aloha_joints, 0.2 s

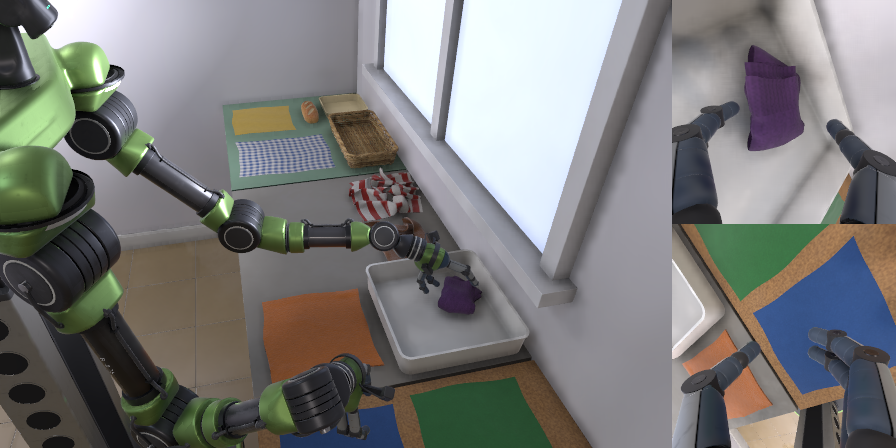R joints 32 8 123 59 -105 115, 507 -332 152, 32 12 -94, -47 -84 -27, 53, tips 0 -35 145, 12 35 146, -12 34 146. L joints -14 39 52 39 -21 123, 849 6 74, 59 -11 -80, 62 -58 54, 108, tips 0 57 145, 12 -56 146, -12 -80 141. Torso joints 552. Base. Camera 338 -842 975, 19 78 -60, 97 -24 -1
[-0.248, 0.681, 0.912, 0.675, -0.373, 2.145, 0.86, 0.000, 0.057, 0.145, 0.012, -0.056, 0.146, -0.012, -0.080, 0.141, 0.555, 0.147, 2.139, 1.030, -1.833, 2.004, 0.42, 0.000, -0.035, 0.145, 0.012, 0.035, 0.146, -0.012, 0.034, 0.146, 0.552, 0.000, 0.000, 0.000]

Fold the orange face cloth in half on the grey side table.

[-0.249, 0.637, 1.121, 0.455, -0.541, 2.386, 0.78, 0.000, 0.057, 0.145, 0.012, -0.056, 0.147, -0.012, -0.058, 0.146, 0.519, 0.129, 2.169, 0.991, -1.822, 2.026, 0.42, 0.000, -0.035, 0.145, 0.012, 0.035, 0.146, -0.012, 0.034, 0.146, 0.552, 0.000, 0.000, 0.000]
